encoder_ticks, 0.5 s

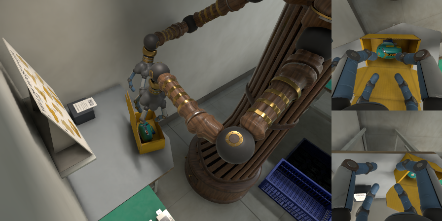R joints 54 48 -91 110 49 -83 -26, 655 -112 944, 21 26 -94, 18 94 30, 74, tips 0 -48 179, 48 0 179, 0 45 179, -46 0 179. L joints 43 69 -100 111 60 -83 36, 633 98 976, 15 -7 -99, -81 56 -16, 73, tips 0 45 179, 47 0 179, 0 -47 179, -47 0 178. Torso joints 473. Base. Camera 700 798 1808, -14 -65 -75, -99 14 6
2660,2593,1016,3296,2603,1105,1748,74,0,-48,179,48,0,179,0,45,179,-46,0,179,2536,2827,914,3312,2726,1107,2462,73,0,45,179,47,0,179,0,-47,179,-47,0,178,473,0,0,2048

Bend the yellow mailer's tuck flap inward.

2641,2544,1094,3181,2775,1110,1736,76,0,-48,179,48,0,179,0,47,179,-48,0,179,2664,2826,1018,3413,2820,1193,2375,35,0,29,179,26,0,179,0,-25,179,-27,0,179,473,0,0,2048
